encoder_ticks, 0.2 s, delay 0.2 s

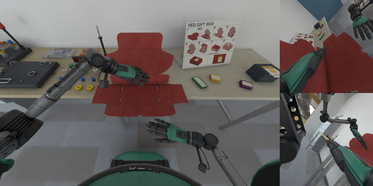R joints -32 24 2 118 98 -61 -96, 257 -105 731, 18 56 -81, 23 77 59, 29, tips 56 104 74, 27 143 97, 4 153 102, -17 142 101, -40 123 85. L joints 48 38 -42 112 67 -73 -30, 481 54 897, 18 -1 -98, -21 98 -4, 28, tips 56 -104 74, 26 -141 100, 5 -153 102, -18 -145 98, -40 -123 85. Torso joints 232. Base. Head 0 45. Camera 139 0 1275, 60 0 -80, 0 -100 0
1686,2319,2075,3394,3160,1348,956,29,56,104,74,27,143,97,4,153,102,-17,142,101,-40,123,85,2596,2477,1570,3317,2814,1220,1710,28,56,-104,74,26,-141,100,5,-153,102,-18,-145,98,-40,-123,85,232,0,0,2048,2049,2560

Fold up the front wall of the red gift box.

1718,2300,2048,3313,3162,1345,898,29,56,104,74,27,143,97,4,153,102,-18,145,97,-40,123,85,2595,2478,1570,3319,2814,1220,1710,28,56,-104,74,27,-144,96,4,-153,102,-18,-145,98,-40,-123,84,232,0,0,2048,2048,2560
